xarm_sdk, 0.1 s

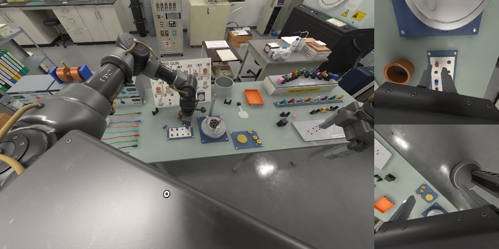R 480 -310 1181, 0 0 -100, -100 0 0, 110. L 511 207 912, 0 0 -100, -96 -27 0, 24. Base. Camera 115 30 1548, 51 23 -82, 41 -91 0
right.set_servo_cartesian([479.8, -310.2, 1181.4, -179.8, 0.0, -89.9])
right.set_gripper_position(850)
left.set_servo_cartesian([510.9, 206.7, 912.3, -179.9, 0.2, -74.4])
left.set_gripper_position(184)
base.move(0.0, 0.0, 0.0)

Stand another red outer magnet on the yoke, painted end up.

right.set_servo_cartesian([479.8, -310.4, 1181.4, -179.8, 0.0, -89.9])
left.set_servo_cartesian([511.2, 206.1, 908.7, -179.9, 0.1, -74.4])
base.move(0.1, 0.0, 0.0)
